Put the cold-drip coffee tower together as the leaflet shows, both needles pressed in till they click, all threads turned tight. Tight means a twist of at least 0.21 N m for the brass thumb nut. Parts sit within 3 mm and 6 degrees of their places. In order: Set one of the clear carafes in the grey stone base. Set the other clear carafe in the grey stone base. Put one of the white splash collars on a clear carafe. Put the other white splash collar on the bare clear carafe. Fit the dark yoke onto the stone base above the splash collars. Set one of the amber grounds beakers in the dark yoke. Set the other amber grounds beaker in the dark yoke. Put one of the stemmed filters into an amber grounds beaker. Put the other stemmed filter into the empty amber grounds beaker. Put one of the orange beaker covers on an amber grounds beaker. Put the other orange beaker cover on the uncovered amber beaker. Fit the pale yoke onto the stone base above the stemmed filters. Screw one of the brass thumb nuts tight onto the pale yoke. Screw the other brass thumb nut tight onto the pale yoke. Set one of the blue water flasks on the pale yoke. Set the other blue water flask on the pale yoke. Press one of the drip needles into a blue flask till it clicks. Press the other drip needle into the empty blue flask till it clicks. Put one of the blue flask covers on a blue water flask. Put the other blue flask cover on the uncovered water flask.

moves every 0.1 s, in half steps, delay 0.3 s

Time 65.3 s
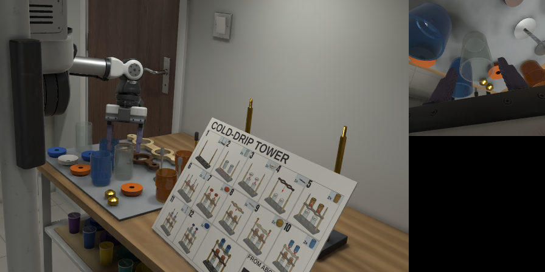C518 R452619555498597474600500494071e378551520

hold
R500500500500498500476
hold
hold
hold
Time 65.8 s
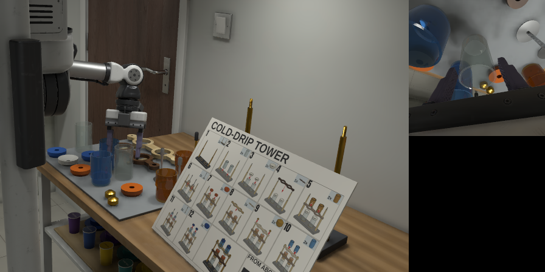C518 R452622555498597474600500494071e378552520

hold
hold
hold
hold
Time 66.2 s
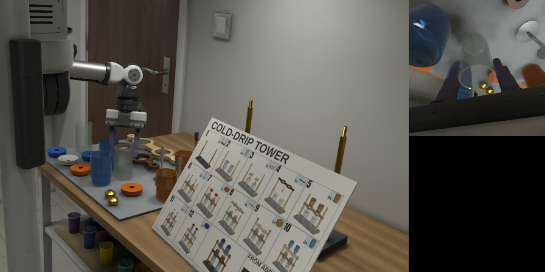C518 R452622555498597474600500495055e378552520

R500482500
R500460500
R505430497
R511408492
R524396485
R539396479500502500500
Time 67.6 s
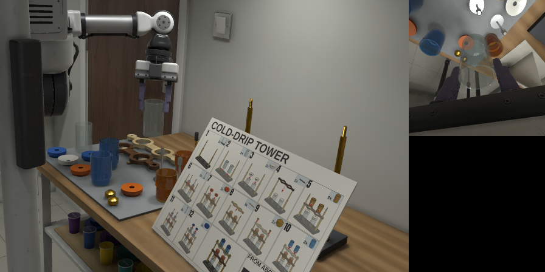C518 R476583542498597475600500494055e390533525

R603470444
R603470444
R603472444
R601472446
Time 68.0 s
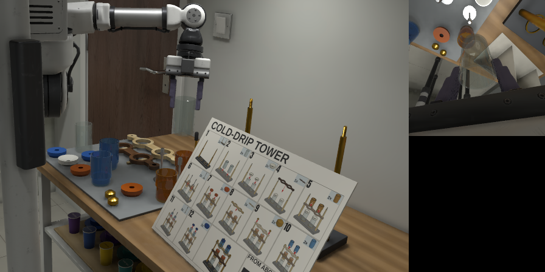C518 R497576530498597475600500494055e406527530

R601472444
R603474444
R603480444e604484483
R605488445e600490478
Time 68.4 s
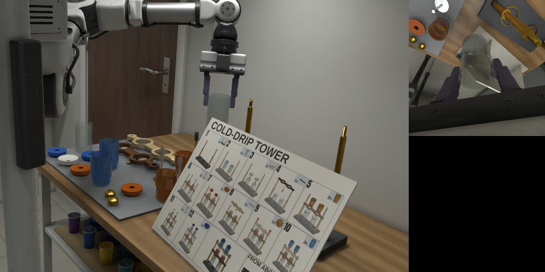C518 R518570518498597475600500494055e426524531

R603502444e603498475
R603516444e601508470
R599536448e595520469
R592554451e587532470
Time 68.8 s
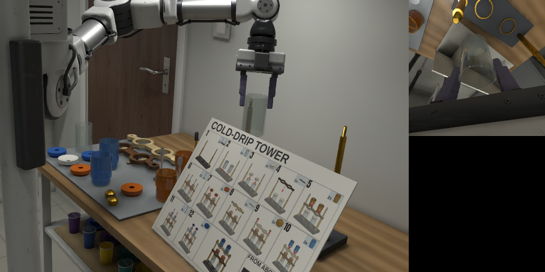C518 R540567506498597475600500494055e447521528

R579576459e574540474
R563594467e559550480
R546606476498500498500e544554488
R533612485
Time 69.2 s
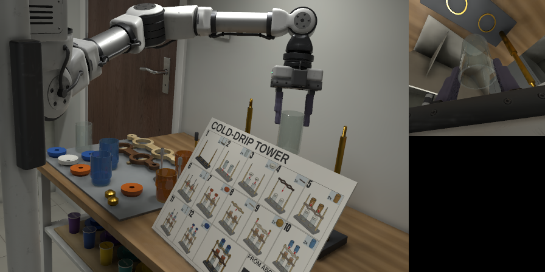C518 R559575495498597475600501494055e468525522

R521612493
R511604496
R504580499
R500554500
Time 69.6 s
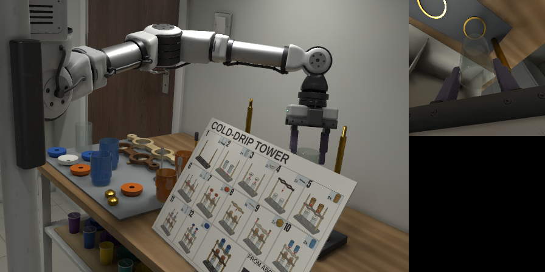C518 R568597490498597474600500494055e478535518

R500526500
hold
hold
hold
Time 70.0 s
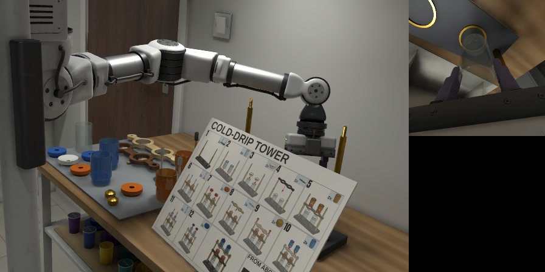C518 R569612490499597474600500494055e480544518

R498510502
R495520503
R497524504
R500522502
R500520500
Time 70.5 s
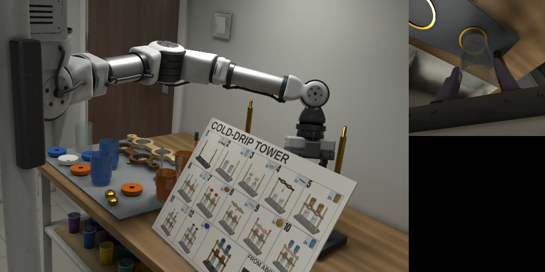C518 R569614490499597474600500494055e480545518

R498518500
R500510500
R500504500
hold
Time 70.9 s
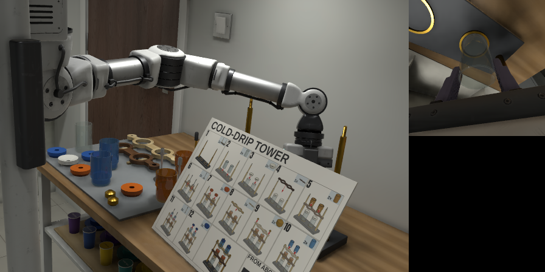C518 R569618490499597474600500494055e480548518

hold
R500504500500500500516
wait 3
R500502500
hold
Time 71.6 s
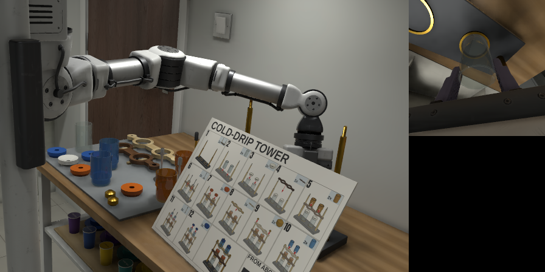C518 R569619490498597474600500494055e480548518

R500490500
R500474500
R500450500
R498424500
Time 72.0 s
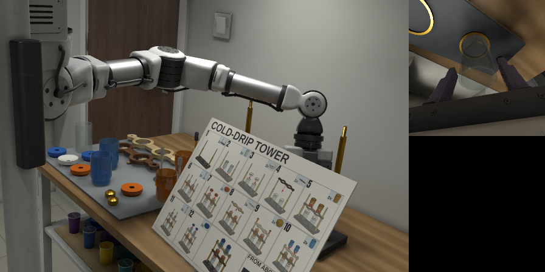C518 R569619490498597474600500494071e480548518

R496404501502500500500
R491392505504500501500
R485390508504500501500
R474392512504500501500
